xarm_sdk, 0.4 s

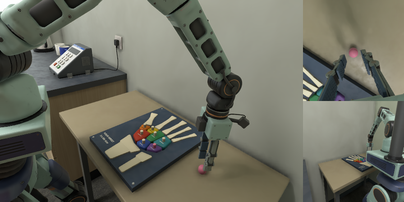R 541 -221 63, 0 0 -100, -40 -92 0, 43. Base. Camera 152 -527 516, 43 77 -47, 89 -46 5
arm.set_servo_cartesian([541.4, -221.5, 62.5, 179.8, -0.3, -23.4])
arm.set_gripper_position(264)
base.move(0.0, 0.0, 0.0)

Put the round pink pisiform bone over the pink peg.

arm.set_servo_cartesian([540.6, -221.1, 30.6, 180.2, 0.0, -23.4])
base.move(0.0, -0.1, 0.0)
